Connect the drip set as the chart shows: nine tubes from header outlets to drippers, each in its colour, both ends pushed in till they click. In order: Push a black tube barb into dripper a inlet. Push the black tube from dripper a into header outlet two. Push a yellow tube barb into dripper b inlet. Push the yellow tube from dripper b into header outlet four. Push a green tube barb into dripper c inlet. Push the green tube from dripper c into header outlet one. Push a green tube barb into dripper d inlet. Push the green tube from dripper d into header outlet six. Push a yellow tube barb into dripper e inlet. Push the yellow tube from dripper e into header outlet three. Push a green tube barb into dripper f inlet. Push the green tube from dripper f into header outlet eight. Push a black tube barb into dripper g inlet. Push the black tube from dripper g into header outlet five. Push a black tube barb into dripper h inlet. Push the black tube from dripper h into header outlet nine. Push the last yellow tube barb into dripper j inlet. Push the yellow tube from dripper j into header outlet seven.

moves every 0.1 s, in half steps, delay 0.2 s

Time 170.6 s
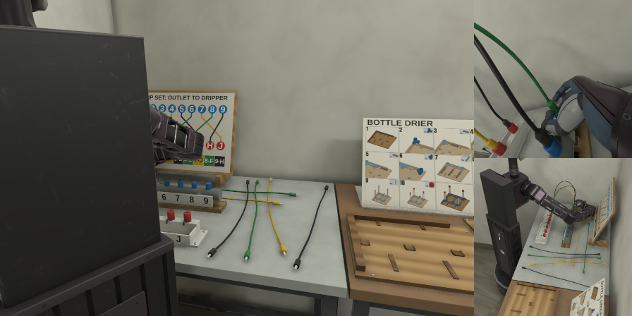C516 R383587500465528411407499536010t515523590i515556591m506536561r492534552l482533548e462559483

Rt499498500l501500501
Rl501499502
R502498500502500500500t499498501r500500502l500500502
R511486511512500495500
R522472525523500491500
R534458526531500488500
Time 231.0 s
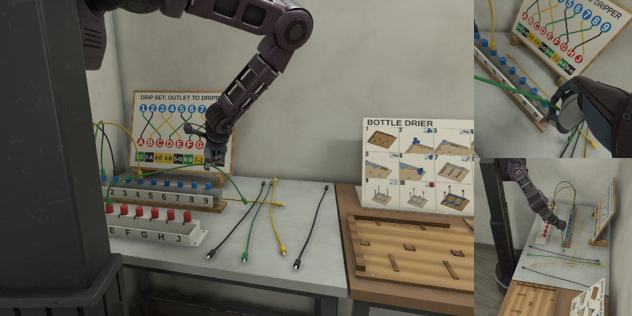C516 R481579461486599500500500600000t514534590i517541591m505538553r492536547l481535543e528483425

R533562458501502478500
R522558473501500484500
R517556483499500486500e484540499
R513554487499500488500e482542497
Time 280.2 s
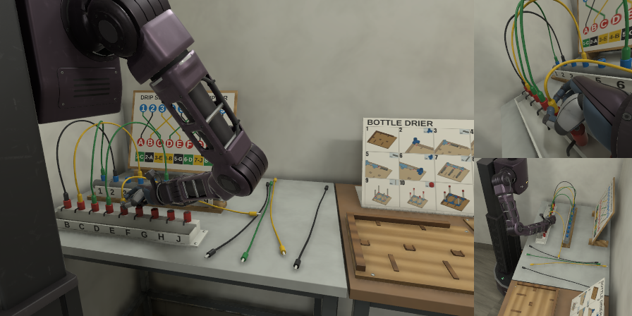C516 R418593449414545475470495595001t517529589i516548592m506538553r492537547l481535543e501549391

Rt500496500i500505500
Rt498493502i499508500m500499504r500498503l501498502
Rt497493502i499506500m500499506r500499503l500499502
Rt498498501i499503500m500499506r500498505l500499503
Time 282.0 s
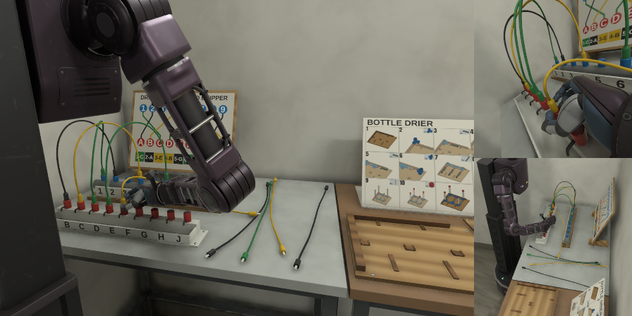C516 R418593449414545475470495595011t514522591i514556592m506537562r492534555l482532550e492555382

R542462491
R549462479500502500500
R558466464498504496500
R566474458497508488500
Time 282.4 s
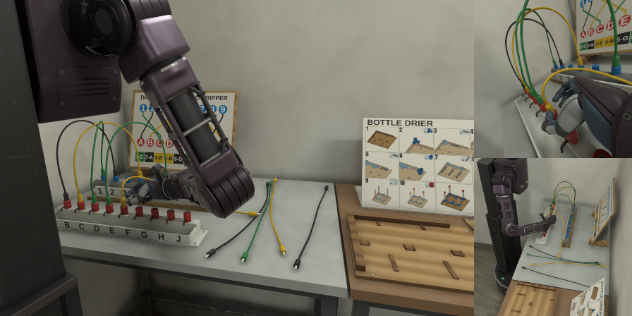C516 R426586447415546476470495595011t514522591i514556592m506537562r492534555l482532550e498552377

R578484459495512480500
R586492463493516476500
R590496466492520472500
R590500468492520470500
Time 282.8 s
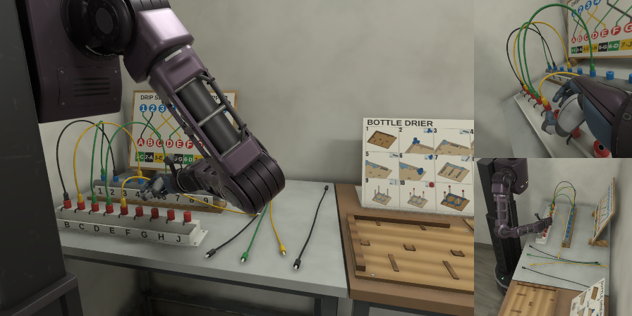C516 R442582438419556481478502598011t514522591i514556592m506537562r492534555l482532550e511543366

R590500468492520468500
R592500468492520468500
R592500468492522468500
R592500470492522468500
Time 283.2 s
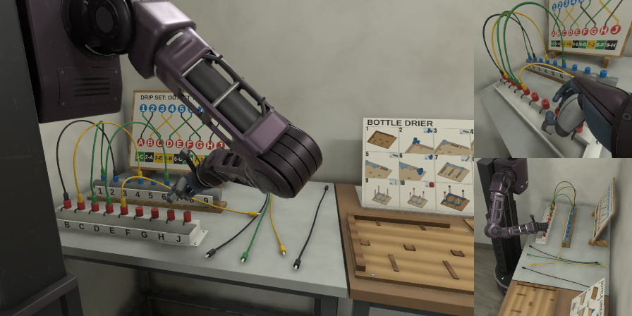C516 R459583432429570488493509599011t514522591i514556592m506537562r492534555l482532550e520531355

R590500470492520468500
R590502470492520468500
R592502470492522468500
R590502470492522468500
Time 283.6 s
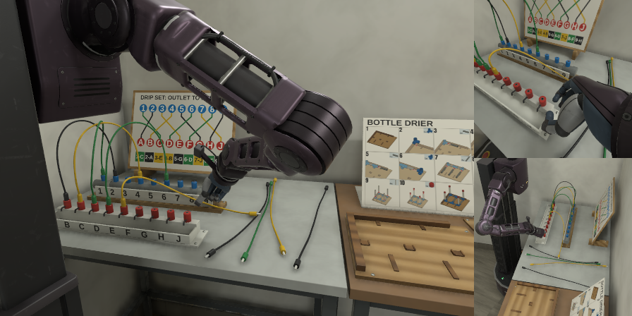C516 R480583426445584494511514598011t514522591i514556592m506537562r492534555l482532550e524520346

R590502470490520469500
R590502470490520469500
R590502470492522466500
R590502470492522466500
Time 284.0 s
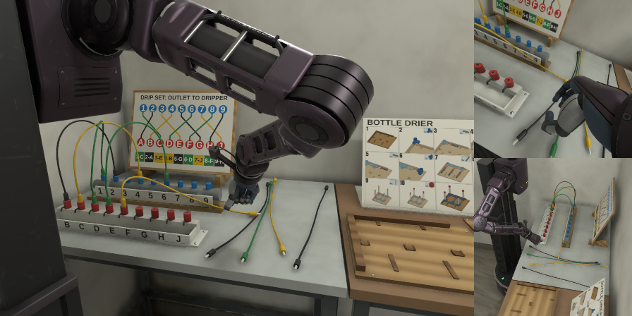C516 R502584419467594495531516594011t514522591i514556592m506537562r492534555l482532550e527510341

R590502470492522466500
R586502473492520470500
R555502483495512480500
R520500495
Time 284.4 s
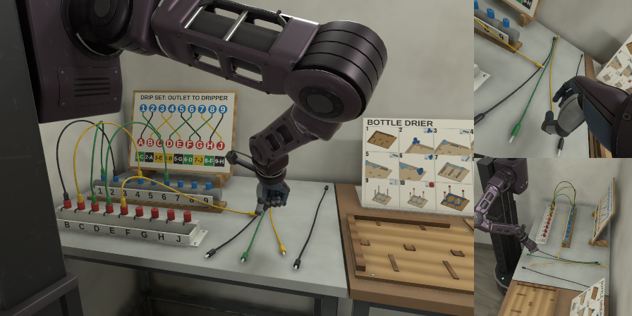C516 R520584413486599494547512588011t514522591i514556592m506537562r492534555l482532550e528503339

hold
hold
hold
hold
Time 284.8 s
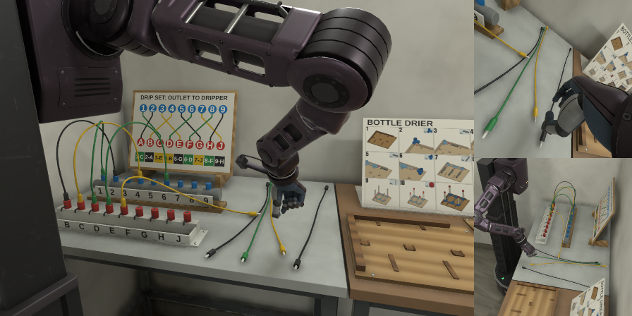C516 R525584412491599493550511586011t514522591i514556592m506537562r492534555l482532550e528502339

R498500500 B499501503
B498502513
B495504528
B493506543
B490509555
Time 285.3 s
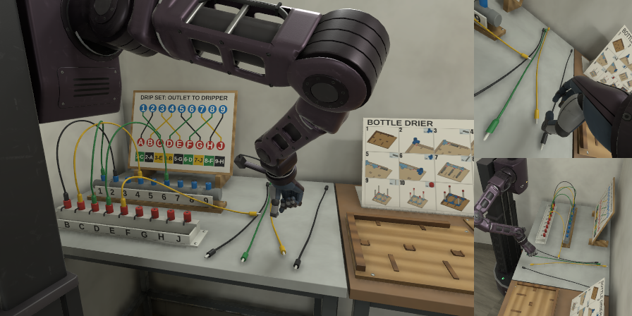C516 R522585415491599493547511588011t514522591i514556592m506537562r492534555l482532550e529502342

B489510565
B487511571
B487511576
B487512576
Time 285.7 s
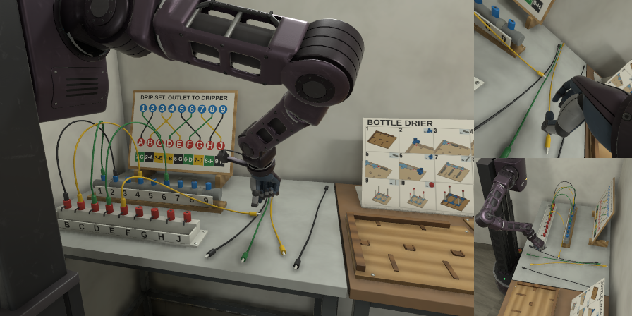C516 R508584431493599491530511595011t514522591i514556592m506537562r492534555l482532550e528502361

B488511572
B488510567
B490509558
B492507545
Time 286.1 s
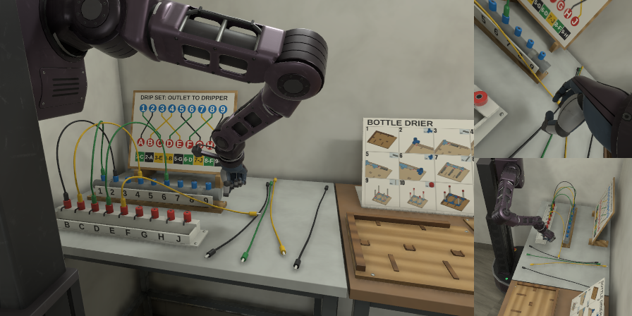C516 R489585446495599490510511599011t514522591i514556592m506537562r492534555l482532550e522502382

B494505531
B497503517
hold
hold
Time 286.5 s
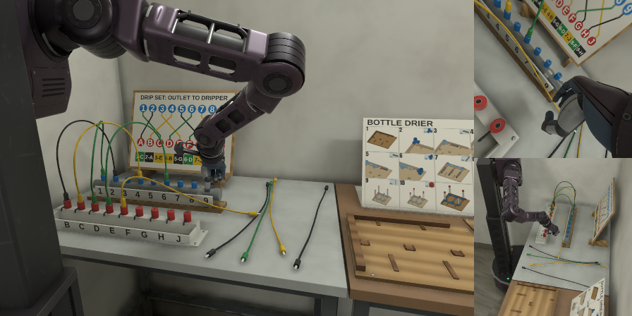C516 R478584452496599489500511599011t514522591i514556592m506537562r492534555l482532550e518502391

hold
hold
hold
R518500505501504486500
R541502512500506470500
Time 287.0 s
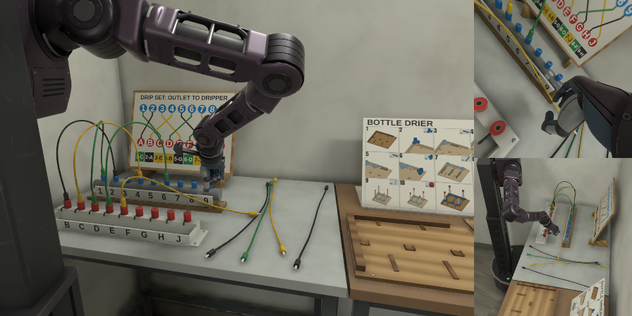C516 R479585452496599489500511599011t514522591i514556592m506537562r492534555l482532550e518502391

R549504515500508464500
R549504513500508464500
R549504513502508464500
R551504513502508462500
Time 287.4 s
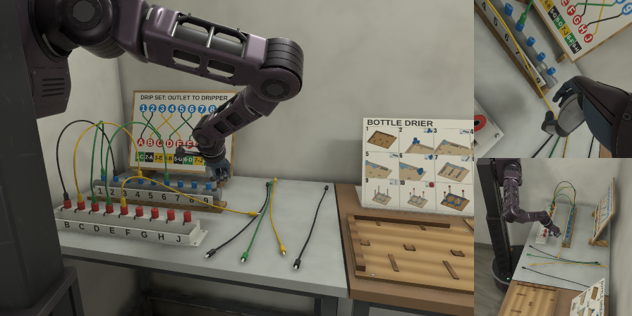C516 R489585454518598489507510599011t514522591i514556592m506537562r492534555l482532550e517506391

R551506515500508462500
R549506515500508464500
R549506515502508464500
R549508513502508464500
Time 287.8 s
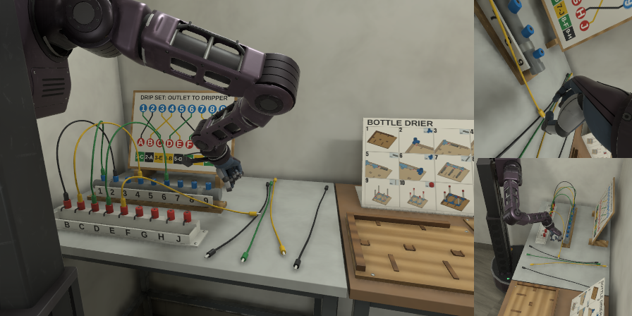C516 R499586457539591488514507599011t514522591i514556592m506537562r492534555l482532550e515513391

R545516511500508466500
R539528510500508470500
R527540508501504478500
R514550505501502488500
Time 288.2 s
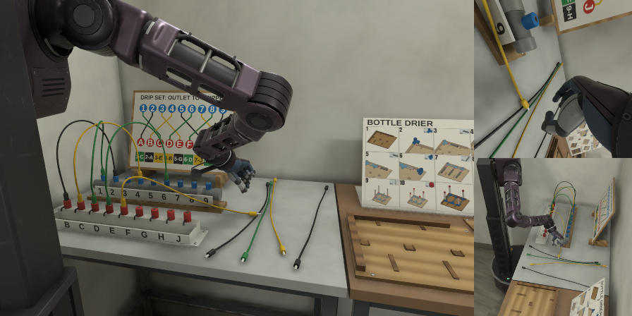C516 R511589460561578485522502598011t514522591i514556592m506537562r492534555l482532550e511521393

R506540502
R500524500500500498500
R498512500
R496508500
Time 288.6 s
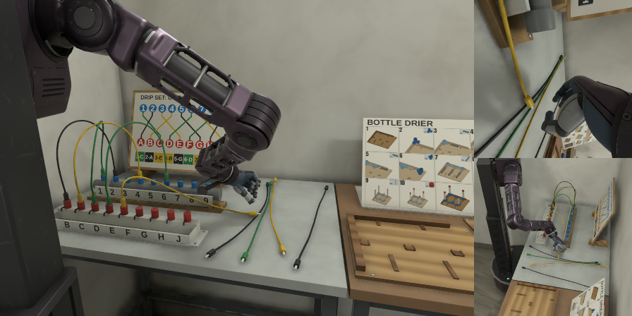C516 R514597460565574485523500597011t514522591i514556592m506537562r492534555l482532550e507528393

hold
hold
hold
hold
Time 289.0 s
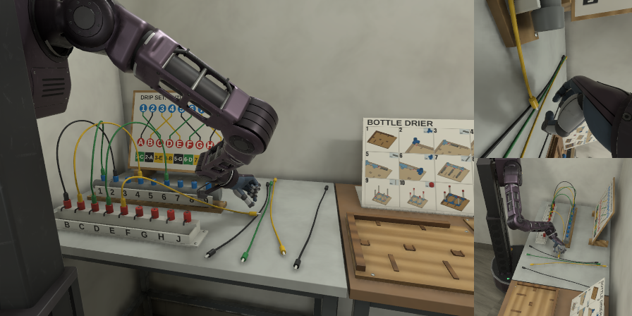C516 R513598460565574485523500597011t514522591i514556592m506537562r492534555l482532550e506529393

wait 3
R496524500
R494546502
R494546502
R496530502
R498518500
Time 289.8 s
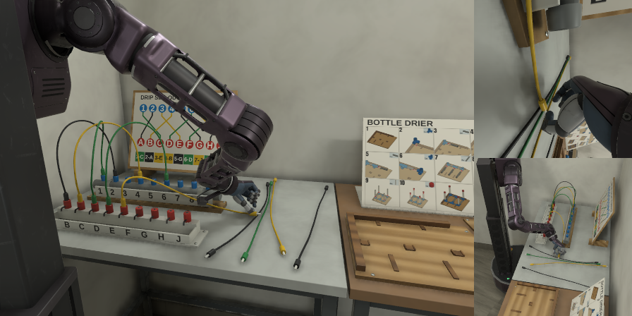C516 R513606461565574484523500597011t514522591i514556592m506537562r492534555l482532550e502533394

R500510500
hold
R498500500
hold
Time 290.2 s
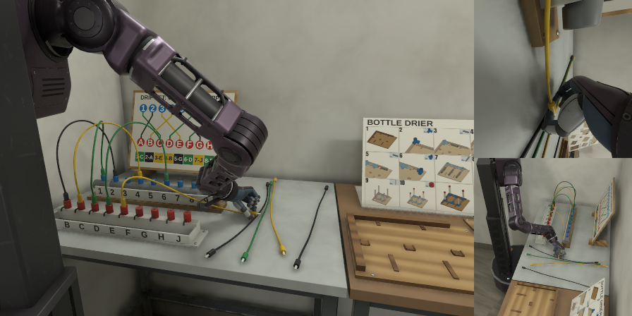C516 R513608461565574485523500597011t514522591i514556592m506537562r492534555l482532550e501535394

hold
Rt500505500i501495500
hold
Ri501495500
Ri500495500
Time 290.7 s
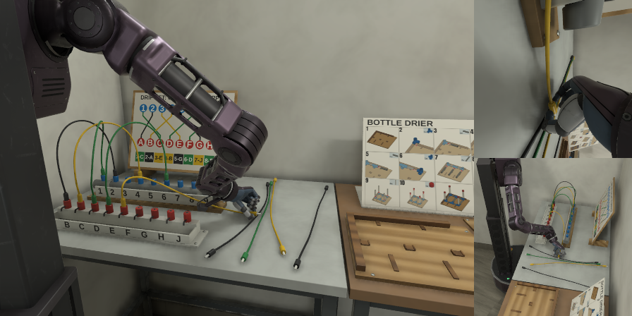C516 R513608461565574485523500597007t514526591i515553592m506537562r492534555l482532550e501535394

Rt500501500i500495500
Rt500499499i500498499
Rt501505497i502494496m500500498r500500499l500501498
Rt501510494i502490493m500500497r500500497l501500498
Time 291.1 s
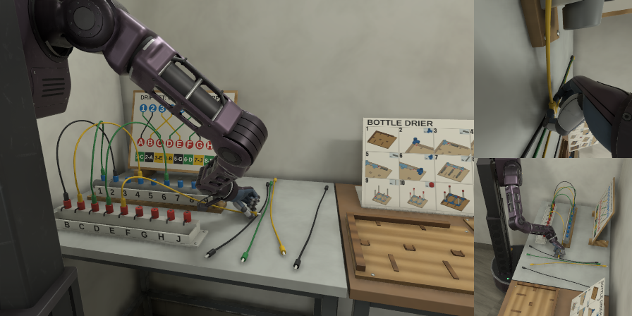C516 R513608461565574485523500597004t514526591i515549592m506537562r492534555l482532550e501535394

Rt501512494i502489493l501500498
Rt501512495i502488494m500500497l501500498
Rr500500498
Rt502512495m500500497r500500498l500500498
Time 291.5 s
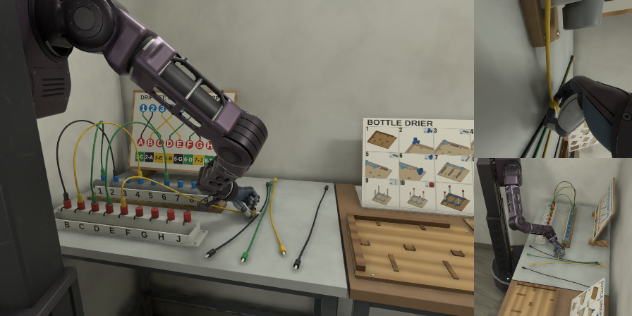C516 R513608461565574485523500597001t514528589i517547591m506537558r492534552l483533547e501535394

Rr500500498l500500498
hold
Ri502488493m500500498r500500498l500500498
Rt501506498i500494497m500500499r500500499l500500499
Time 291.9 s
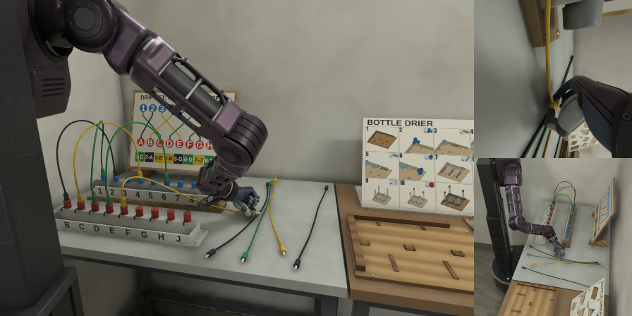C516 R513608461565574485523500597001t514528589i516547591m506537556r492534550l482533545e501535394

Rt500500499i501500500m500500501r500500501l500500501
Rt500498500i501502500
Rt500496501i500504500m500500501
Rt500496501i500503499
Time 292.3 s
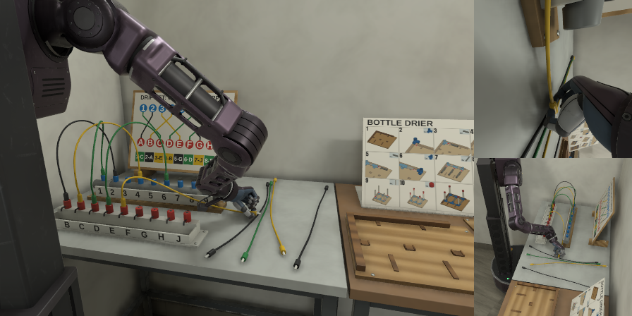C516 R513608461565574485523500597004t514526590i516549592m506537556r492534551l482533546e501535394

Rt500497500
Rt500501500i499503500m500500502r500500502l500500501
Rm500500504l500500502
Rm500500505r500499502l500500503
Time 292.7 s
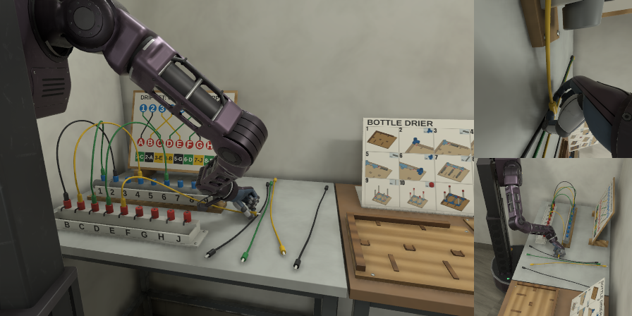C516 R513608461565574485523500597008t514524590i516553591m506537558r492534552l482533547e501535394

Rt501500500r500500502
hold
Rr500500502l500500501
hold
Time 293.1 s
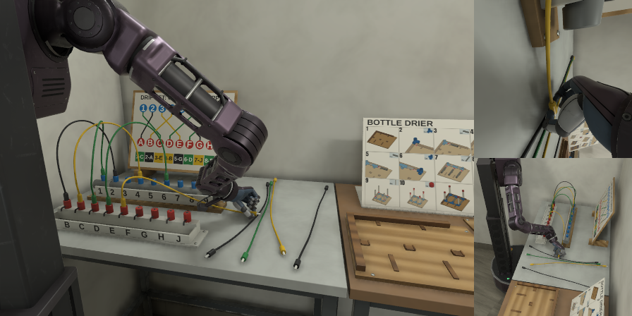C516 R513608461565574485523500597008t514525590i515554592m506537562r492534554l482533549e501535394

hold
R494498500m500500501
R492496500
hold
hold
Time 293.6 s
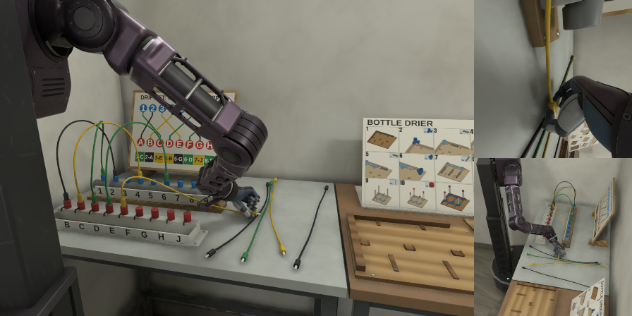C516 R512608461565574485523500597008t515524590i515554592m506536562r492533555l482533550e501535394

hold
Rt500505500i500495500
hold
Ri501495500
Rt500498500i500499500
